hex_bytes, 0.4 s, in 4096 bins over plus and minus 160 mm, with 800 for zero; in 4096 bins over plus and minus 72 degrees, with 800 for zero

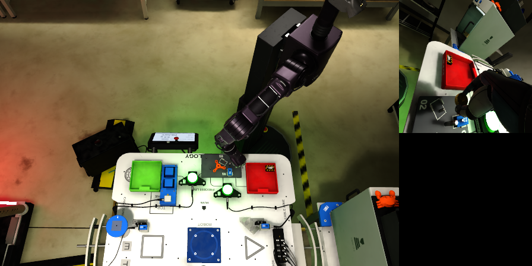R 196 1444 575, -1 100 0, 80 1 -60, 13, tips 13 22 104, 13 56 105, 6 38 53, -8 34 48, -18 34 43. Base. Camera 1523, 0 89 46, 100 0 0

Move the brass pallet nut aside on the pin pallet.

60B7C86D7800804942FFF8008008008008008008008008008028167EC7FC80C7F5800800800
